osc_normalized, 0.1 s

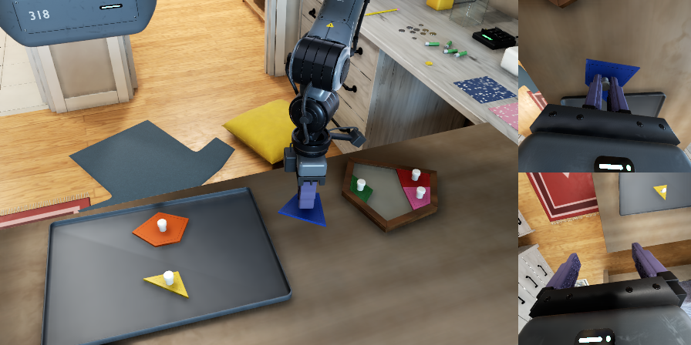R 589 -253 440, 0 0 -100, 0 100 0, 94. L 458 342 79, 0 0 -100, 95 -30 0, 15. Base. Camera 1081 21 717, -73 26 -64, 33 94 1

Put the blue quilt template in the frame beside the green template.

[0.000, 0.000, 0.000, 0.000, 0.000, 0.000, -1.00, -0.054, 0.120, -0.001, 0.000, 0.000, 0.184, 1.00, 0.000, 0.000, 0.000]
